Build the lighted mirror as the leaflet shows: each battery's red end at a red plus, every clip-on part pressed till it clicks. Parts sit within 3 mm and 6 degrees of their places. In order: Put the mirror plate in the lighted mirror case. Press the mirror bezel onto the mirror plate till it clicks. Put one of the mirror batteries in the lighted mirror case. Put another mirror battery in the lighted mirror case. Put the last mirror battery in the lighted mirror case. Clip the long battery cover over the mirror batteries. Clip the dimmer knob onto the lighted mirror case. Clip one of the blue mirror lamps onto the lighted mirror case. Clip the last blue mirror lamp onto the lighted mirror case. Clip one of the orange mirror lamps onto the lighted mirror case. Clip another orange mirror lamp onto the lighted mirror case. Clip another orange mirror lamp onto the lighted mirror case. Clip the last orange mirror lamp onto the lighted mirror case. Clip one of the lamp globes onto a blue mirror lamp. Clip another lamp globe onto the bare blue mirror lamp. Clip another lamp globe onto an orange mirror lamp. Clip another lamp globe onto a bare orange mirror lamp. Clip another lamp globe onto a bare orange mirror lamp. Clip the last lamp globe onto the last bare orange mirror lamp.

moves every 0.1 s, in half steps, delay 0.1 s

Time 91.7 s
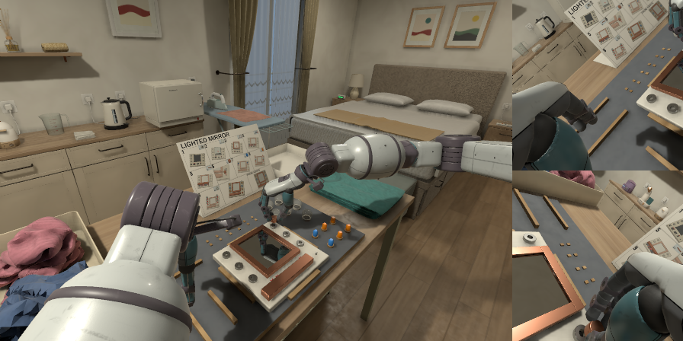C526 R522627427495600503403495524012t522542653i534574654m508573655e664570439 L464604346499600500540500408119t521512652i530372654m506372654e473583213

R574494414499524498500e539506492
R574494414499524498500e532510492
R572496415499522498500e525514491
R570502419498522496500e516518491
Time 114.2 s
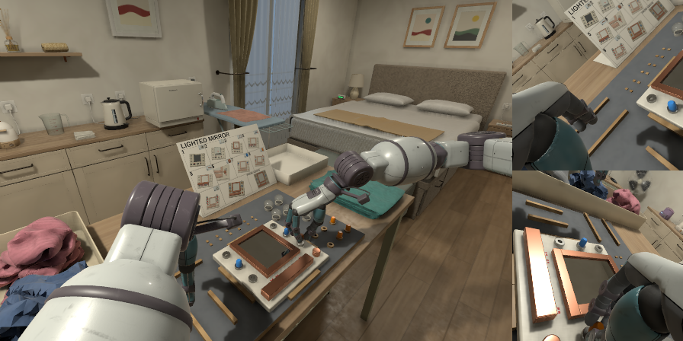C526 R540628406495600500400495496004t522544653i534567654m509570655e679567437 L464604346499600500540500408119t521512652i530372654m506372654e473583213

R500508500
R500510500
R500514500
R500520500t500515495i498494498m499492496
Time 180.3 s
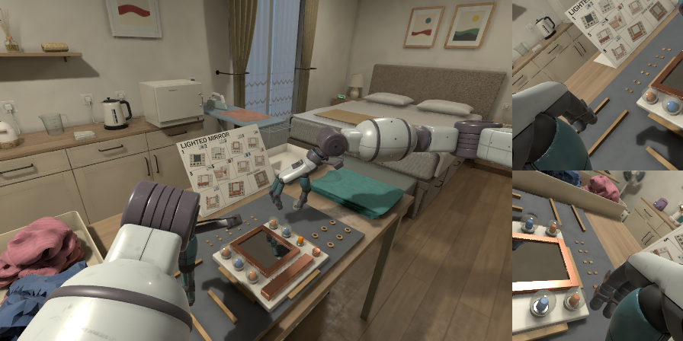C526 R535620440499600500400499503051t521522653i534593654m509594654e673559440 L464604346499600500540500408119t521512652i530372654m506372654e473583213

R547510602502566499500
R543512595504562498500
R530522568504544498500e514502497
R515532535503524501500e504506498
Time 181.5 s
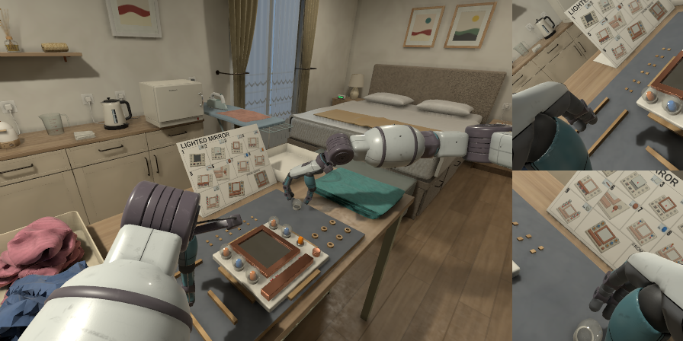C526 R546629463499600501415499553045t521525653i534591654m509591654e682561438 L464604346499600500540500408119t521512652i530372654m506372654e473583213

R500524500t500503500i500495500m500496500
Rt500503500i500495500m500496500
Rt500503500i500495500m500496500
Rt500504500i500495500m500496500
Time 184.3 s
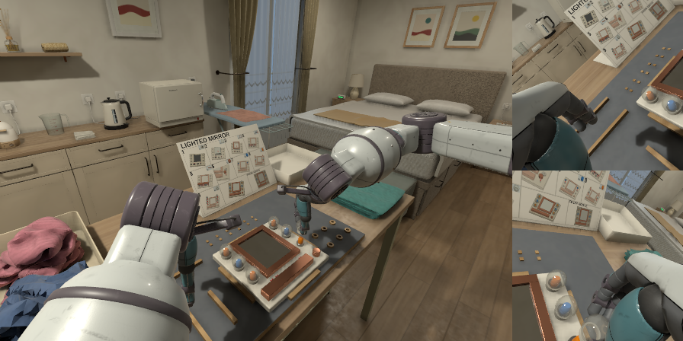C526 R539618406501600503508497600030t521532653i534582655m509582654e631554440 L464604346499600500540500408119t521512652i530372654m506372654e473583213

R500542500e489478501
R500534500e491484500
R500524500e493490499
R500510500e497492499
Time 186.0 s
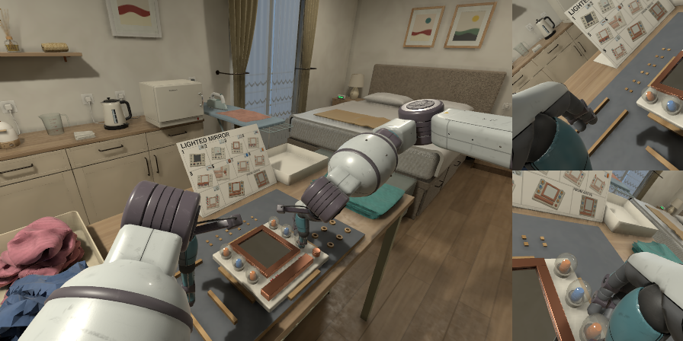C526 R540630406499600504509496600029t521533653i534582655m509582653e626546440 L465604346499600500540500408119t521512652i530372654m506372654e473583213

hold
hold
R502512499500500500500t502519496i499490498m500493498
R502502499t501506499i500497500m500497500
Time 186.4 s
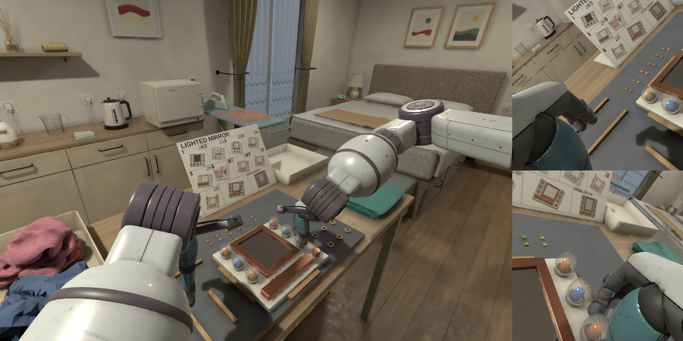C526 R539630406499600504509496600029t521532652i534582654m509582653e627547440 L465604346499600500540500408119t521512652i530372654m506372654e473583213

R500502500t500499500i499500500m500499500
Ri499500500m500500499
Ri500501500m500501500
R502500499t500500499m500501500
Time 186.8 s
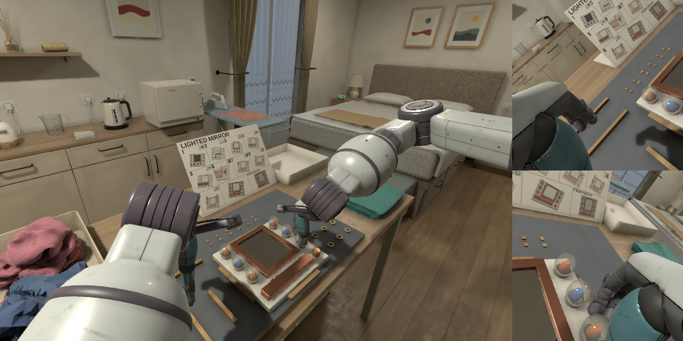C526 R540630406499600504509496600032t521530653i534583655m509583654e627547440 L464604346499600500540500408119t521512652i530372654m506372654e473583213

R503480501t500498500i500503500m500503500e506484503
R510456506t500493500i500508499m500508500e517470507
R535436522498498501500t500489501i499512500m500512501e551458511
R563432536497496499500t500488501i500512500m500513501e591456516
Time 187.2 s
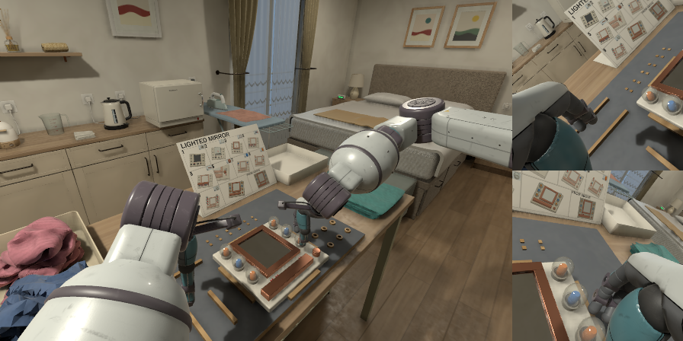C526 R540626407499600504509496600038t521528652i534587655m509587653e628544440 L464604346499600500540500408119t521512652i530372654m506372654e473583213

R578428547497496499500t500488501i500511501m500512501e611454515
R579430546496496497500i500507500e611458508
R575432546496496497500e616462503
R570434544497496499500e614466497
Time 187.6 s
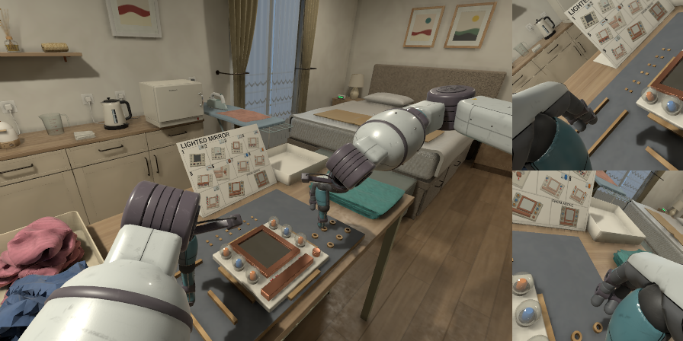C526 R555611415499600502506498600067t521514654i534602655m509602654e649534443 L465604346499600500540500408119t521512652i530372654m506372654e473583213

R559448536e595476494
R544460526499498498500
R523480513
hold
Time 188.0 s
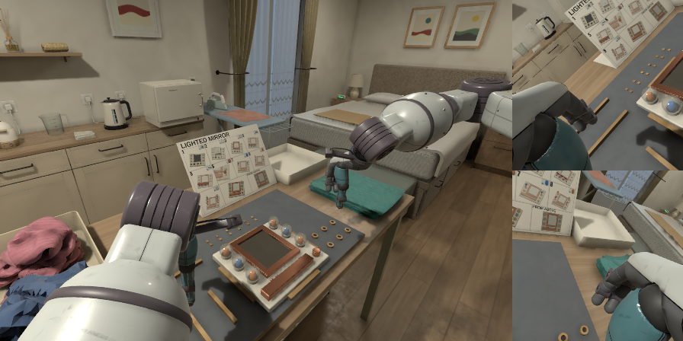C526 R567599422499600501504499600070t521513654i534603655m509603655e669529442 L465604346499600500540500408119t521512652i530372654m506372654e473583213

hold
R498502501
hold
hold
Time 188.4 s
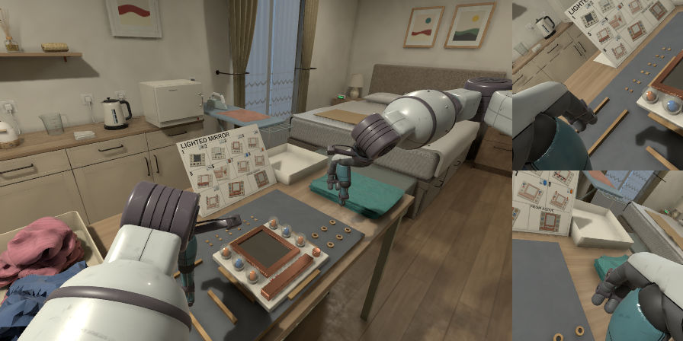C526 R568599423500600501503499600070t521513654i534603655m509603655e670529442 L464604346499600500540500408119t521512652i530372654m506372654e473583213

hold
R501500502
hold
hold
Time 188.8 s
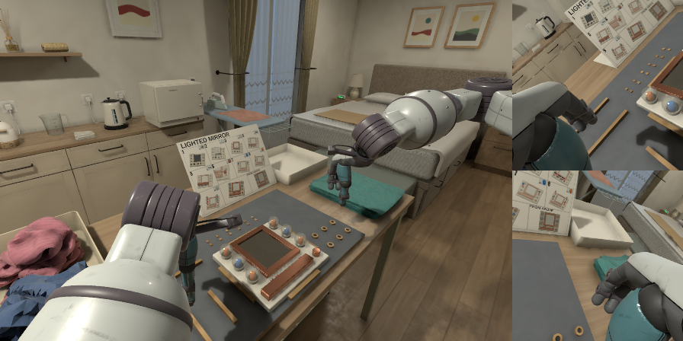C526 R568599423500600501503499600070t521513654i534603655m509603655e671529442 L464604346499600500540500408119t521512652i530372654m506372654e473583213

hold
hold
hold
hold
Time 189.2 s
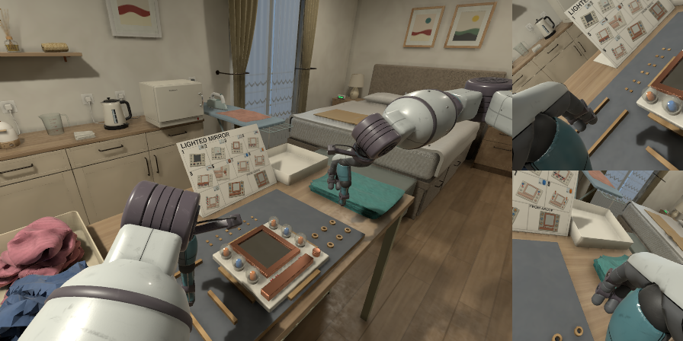C526 R568599423500600501503499600070t521513654i534603655m509603655e671529442 L464604346499600500540500408119t521512652i530372654m506372654e473583213

hold
hold
hold
hold
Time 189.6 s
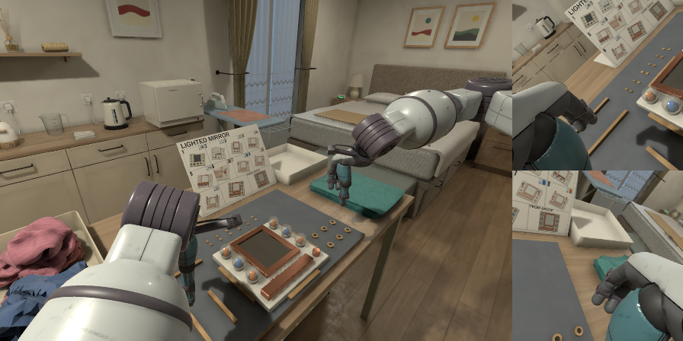C526 R568599423500600501503499600070t521513654i534603655m509603655e671529442 L464604346499600500540500408119t521512652i530372654m506372654e473583213

done
